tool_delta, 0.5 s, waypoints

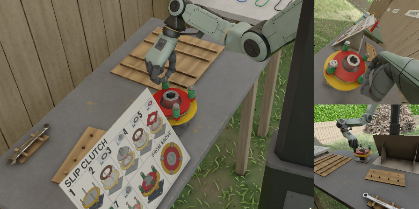R -41 1009 1186, 0 100 0, -71 0 -70, 6, tips 22 37 129, 25 71 131, 8 53 84, -13 49 75. Base. Camera 1149, -4 69 72, 100 6 0

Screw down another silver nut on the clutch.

R501496500500499585494t501514493i502485492m500500493r500501495 B500500500
